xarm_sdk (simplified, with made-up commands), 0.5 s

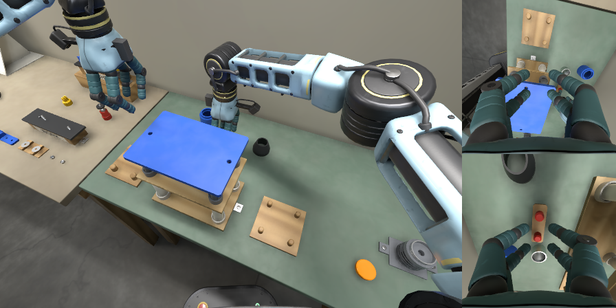R 559 -3 87, 0 0 -100, -94 34 0, 28, tips 19 -22 131, 19 22 131, -19 22 131, -19 -22 131. L 491 200 271, -1 -1 -100, 96 -27 -1, 28, tips 19 22 131, 19 -22 131, -19 -22 131, -19 22 131. Base. Camera 129 -2 555, 60 -2 -80, -4 -100 0
right.set_servo_cartesian([559.4, -3.4, 87.2, -179.9, 0.1, -109.9])
right.set_gripper_position(209)
right.move_thumb(18.6, -21.9, 131.2)
right.move_index(18.6, 21.8, 131.2)
right.move_middle(-18.6, 22.1, 131.1)
right.move_ring(-18.6, -22.1, 131.1)
left.set_servo_cartesian([491.4, 200.4, 270.5, -179.6, 0.5, 74.1])
left.set_gripper_position(211)
left.move_thumb(18.5, 22.3, 130.9)
left.move_index(18.6, -21.7, 131.2)
left.move_middle(-18.6, -22.3, 130.7)
left.move_ring(-18.6, 22.0, 131.2)
base.move(0.0, 0.0, 0.0)

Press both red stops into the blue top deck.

right.set_servo_cartesian([559.3, -3.2, 63.2, -180.1, 0.3, -114.6])
right.move_thumb(18.6, -22.2, 131.3)
right.move_index(18.6, 21.6, 131.3)
right.move_middle(-18.6, 22.5, 131.2)
right.move_ring(-18.6, -22.4, 131.2)
left.set_servo_cartesian([521.4, 212.9, 263.2, -180.3, -0.1, 65.3])
left.move_thumb(18.5, 22.4, 131.2)
left.move_index(18.6, -21.6, 131.3)
left.move_middle(-18.6, -21.8, 131.0)
left.move_ring(-18.6, 22.5, 131.3)
base.move(0.0, -0.2, 0.0)
